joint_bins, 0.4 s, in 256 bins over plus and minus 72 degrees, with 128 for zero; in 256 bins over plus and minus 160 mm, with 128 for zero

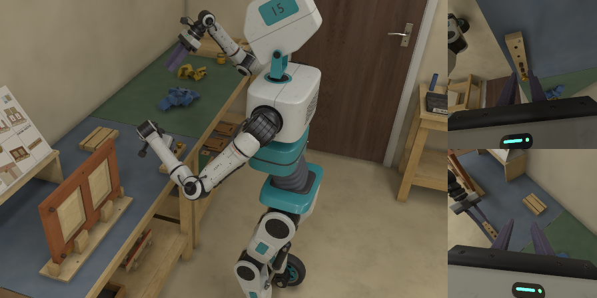R joints 74 27 -29 91 -111 99 -1, 596 -131 380, 47 48 -74, 72 -70 1, 44. L joints 35 21 -23 91 -112 91 124, 509 69 95, 7 -66 -75, 100 4 6, 28. Torso joints 380. Base. Camera -330 1467 1194, 32 -77 -56, -92 -40 2

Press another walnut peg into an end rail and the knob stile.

128 128 128 128 128 128 128 87 129 125 126 124 126 127 132 55 128 128 128 128
